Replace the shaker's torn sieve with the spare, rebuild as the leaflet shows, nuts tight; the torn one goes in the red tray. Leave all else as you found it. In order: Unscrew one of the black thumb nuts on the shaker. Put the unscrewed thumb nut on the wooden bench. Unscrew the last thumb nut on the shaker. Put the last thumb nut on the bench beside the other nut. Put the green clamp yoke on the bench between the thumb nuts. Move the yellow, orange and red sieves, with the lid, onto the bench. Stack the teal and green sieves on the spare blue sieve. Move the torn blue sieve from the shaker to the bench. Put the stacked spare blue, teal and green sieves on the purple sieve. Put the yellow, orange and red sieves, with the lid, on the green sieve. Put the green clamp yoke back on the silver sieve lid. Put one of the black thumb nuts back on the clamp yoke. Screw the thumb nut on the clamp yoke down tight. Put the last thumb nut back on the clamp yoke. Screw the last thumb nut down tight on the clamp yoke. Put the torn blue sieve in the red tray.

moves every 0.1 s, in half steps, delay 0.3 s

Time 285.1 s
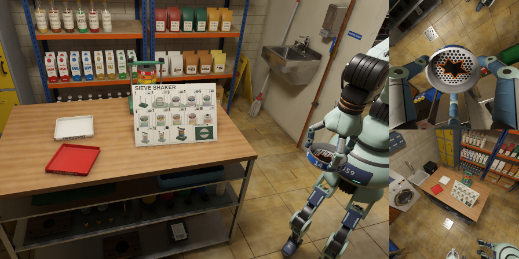C534 R607616406500600500572500430099t500441647i549528647m451527647e672552463

B511503492
B516503487
B522504483
B527506480
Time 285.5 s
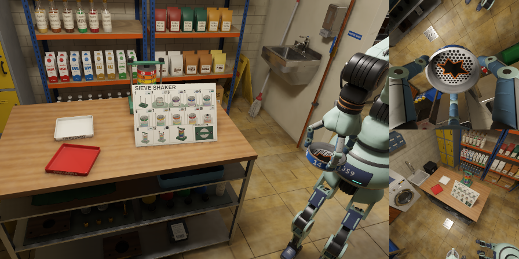C534 R606615406500600500571500429099t500441647i549528647m451527647e672552462

B531507476
B535507472
B540508469
R496500499501500499500 B544509466
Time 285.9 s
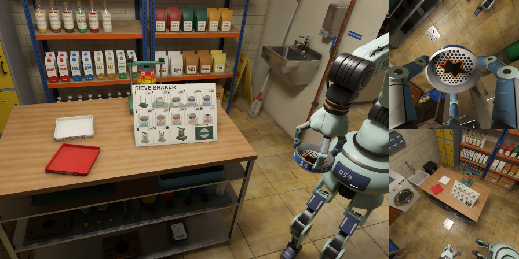C534 R595616403500600500567500426099t500441647i549528647m451527647e665552457

B548510463
B552510459
Rt499517499i479488498m524486496 B555510458
B559511455
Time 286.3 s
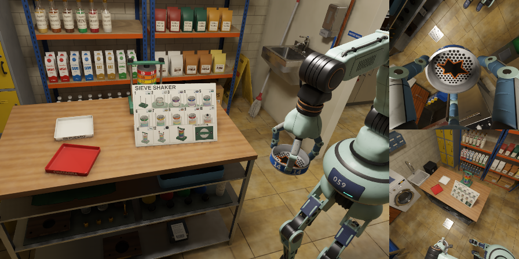C534 R575615400500600500559500419099t500441647i549528647m451527647e651552447

B562512452
B564512450
B567512447
R497502500 B568512447
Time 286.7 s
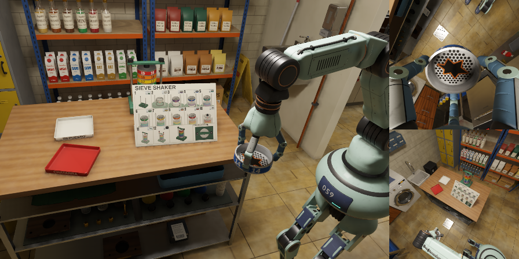C534 R548615399500600500548500412099t500440647i549528647m451527646e630552435

B570513446
B570513447
B572513444
B571513444
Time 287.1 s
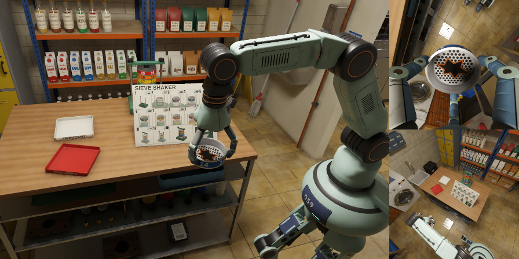C534 R516616402500600500533500406099t500440647i549528647m451527646e603552425

B571513445
B571512445
B572512445
B571513446
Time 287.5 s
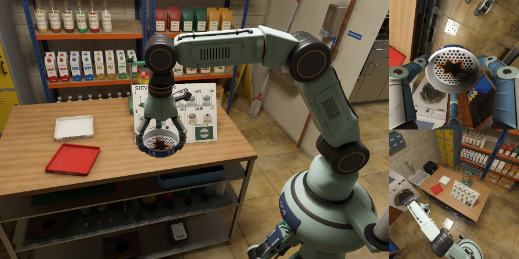C534 R483616411500600500516500401099t500440647i549528647m451527646e573552419

B568513447
B565512449
B564512451
B562512452
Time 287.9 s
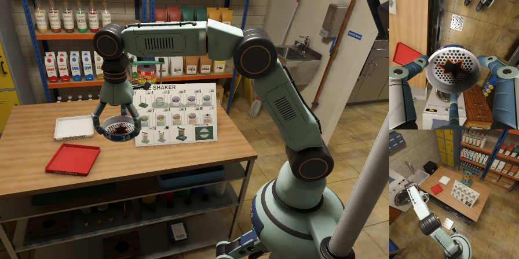C534 R451616425500600500499500400099t500440647i549528647m451527646e542552418

B559511454
B555510457
B552510459
B547509463
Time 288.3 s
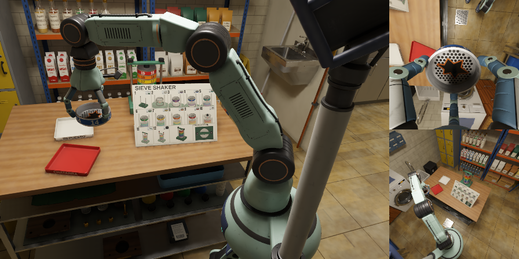C534 R427616443500600500484500401099t500440647i549528647m451527646e514552422

B543509467
B540508469
B536507472
B531507476
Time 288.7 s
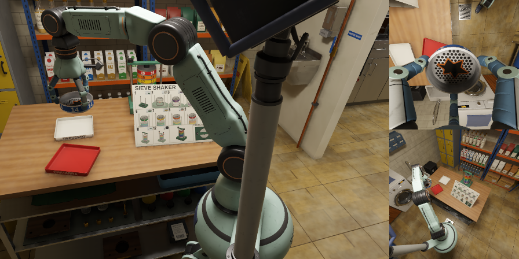C534 R409616459500600500472500404099t500440647i549528647m451527646e493552428

B526506480
B520505484
B515503488
B511502491
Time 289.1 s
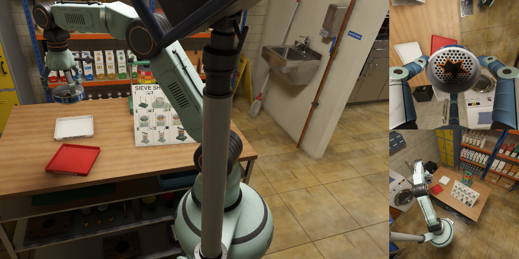C534 R398616472500600500465500406099t500440647i549528647m451527646e478552434

B506501496
hold
hold
hold
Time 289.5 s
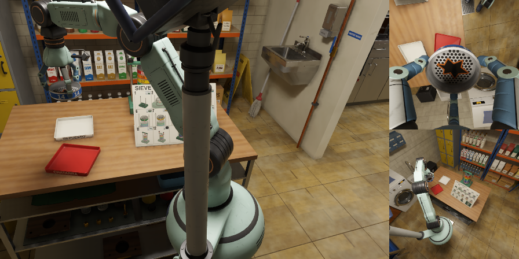C534 R394616477500600500462500408099t500440647i549528647m451527646e472552437

hold
Rt499518499i479489498m523485496
hold
hold
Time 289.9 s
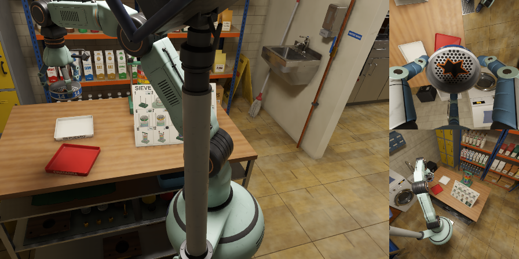C534 R394616477500600500462500408099t500440647i549528647m451527646e471552437

R497520503t499518499m522486497
R495544506
R491566510
R489582512
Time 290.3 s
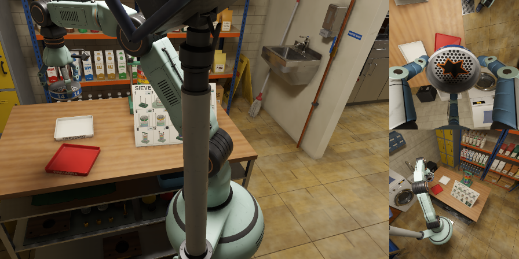C534 R394616477500600500462500408099t500440647i549528647m451527646e471552438

R488592513
R487596515
R487600515
R488600516
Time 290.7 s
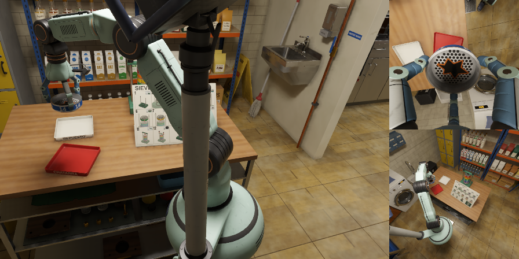C534 R392632479500600500462500408099t500440647i549528647m451527646e468555440

R488598516
R487600515
R488600513
R489598515
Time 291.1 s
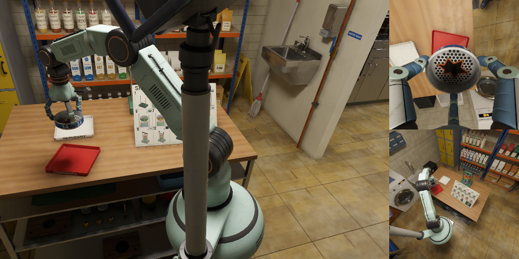C534 R389654483501600500462500408099t500440647i549528647m451527646e461562444

R489592515
R488582513
R491574510
R493562507
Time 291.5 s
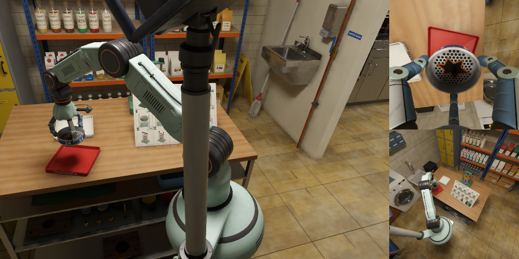C534 R386676486501600500462500408099t500440647i549528647m451527646e454573448

R495546506
R499536501
R500518500
R500506500
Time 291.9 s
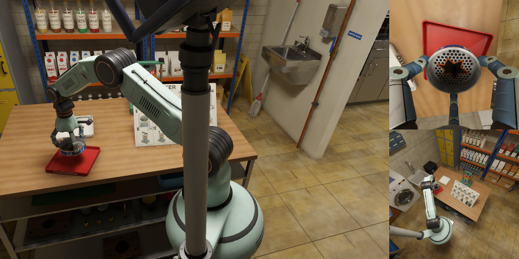C534 R384692488501600500462500408099t500440647i549528647m451527646e449584452

hold
hold
R499514499
R497532500
R497540500
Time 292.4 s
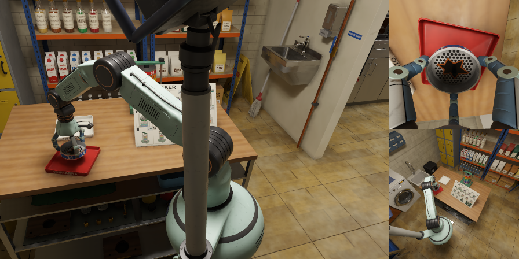C534 R384696489500600500462500408099t500440647i549528647m451527646e447587453

R500540500
R500532500
R500524500
R500512500
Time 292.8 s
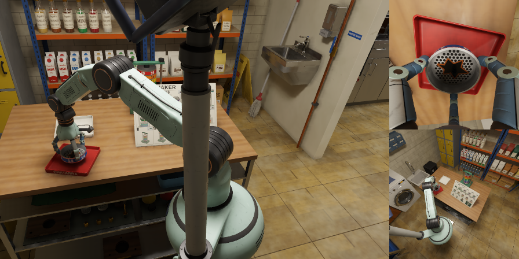C534 R383702489500600500462500408099t500440647i549528647m451527646e446591454

hold
hold
Rt499509500i490494500m512493499
Rt500499500i500500501m500500501
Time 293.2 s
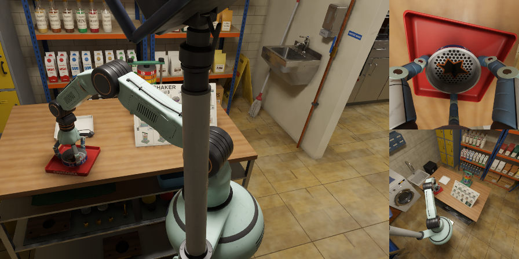C534 R383706489500600500462500408099t500440647i549528647m451527646e445594454

Rt500498500i502501500m498501500
Rt500496500i503502500m497502500
Rt500491500i508505500m491505500
Rt500491500i509505500m490506500
Rt500495500m493505500
Rm498502500
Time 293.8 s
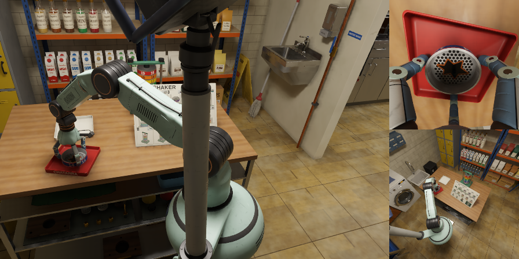C534 R383707489500600500462500408106t500437647i552530647m448529647e445594454

Rt500501500i501501500
hold
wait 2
R500490500
R500470500
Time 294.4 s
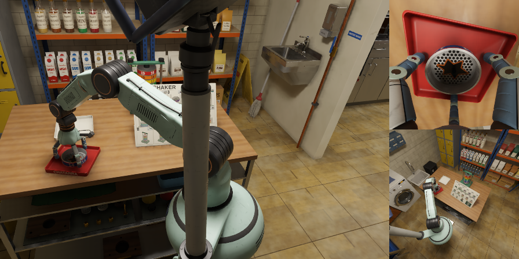C534 R383707489500600500462500408123t500431647i560535647m440534647e445594454

R504452498
R510444495
R523440486
R540434477
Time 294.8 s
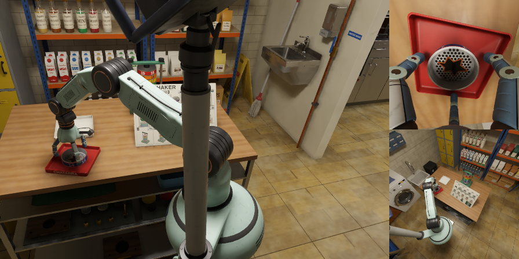C534 R383702489500600500462500408123t500431647i560535647m440534647e445592454

R554430470
R562430467
R563434465
R562440467
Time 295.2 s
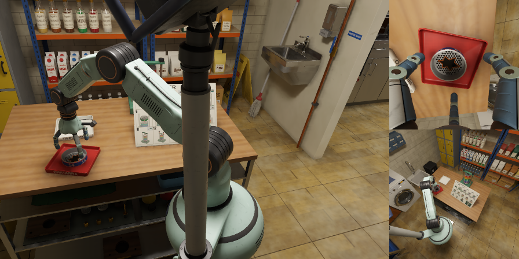C534 R390689485500600500462500408123t500431647i560535647m440534647e451579451

R555448471
R547454475
R537464480
R527472484
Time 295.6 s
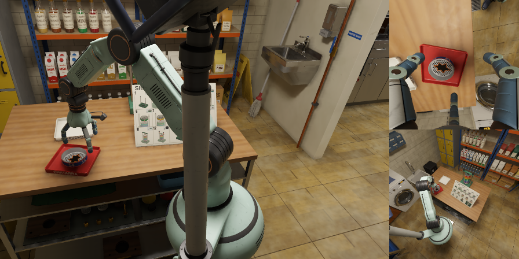C534 R404675477499600500462500408123t500431647i560535647m440534647e463562444

R516484491
R507494495
R501498499
hold
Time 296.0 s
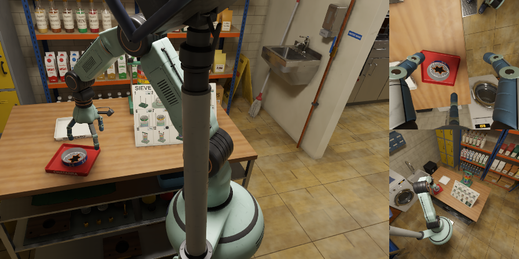C534 R411667473500600500462500408123t500431647i560535647m440534647e471553440

hold
hold
hold
hold
